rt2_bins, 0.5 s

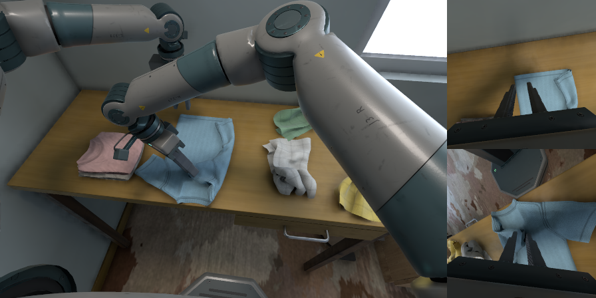R 449 147 872, 0 -43 -90, 55 76 -35, 24. L 671 218 915, 0 0 -100, 1 -100 0, 31. Base. Head 7 53. Camera 130 12 1413, 60 7 -80, 12 -99 0

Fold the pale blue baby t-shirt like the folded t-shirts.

0 128 130 133 130 128 128 207 128 128 127 128 128 128 193 128 128 128 128 128
